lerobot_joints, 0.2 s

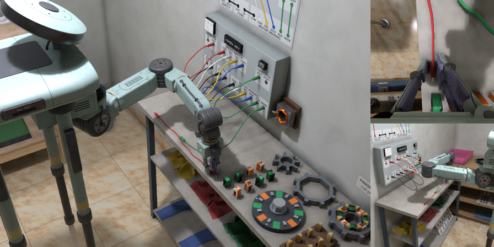R joints -21 93 86 119 -91 -93 -9, 574 -266 19, 7 1 -100, 100 1 7, 19. Torso joints 608. Base. Camera -186 -1264 1223, 42 66 -62, 85 -53 1
{"j1.pos": -20.6, "j2.pos": 93.3, "j3.pos": 86.1, "j4.pos": 118.9, "j5.pos": -90.9, "j6.pos": -92.7, "j7.pos": -8.7, "grip.pos": 15, "t1.pos": 608.1, "forward.pos": 0.0, "left.pos": 0.0, "turn_left.pos": 0.0}

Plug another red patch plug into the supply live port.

{"j1.pos": -20.6, "j2.pos": 93.2, "j3.pos": 86.1, "j4.pos": 118.9, "j5.pos": -90.8, "j6.pos": -92.8, "j7.pos": -8.8, "grip.pos": 0, "t1.pos": 607.7, "forward.pos": 0.0, "left.pos": 0.0, "turn_left.pos": 0.0}
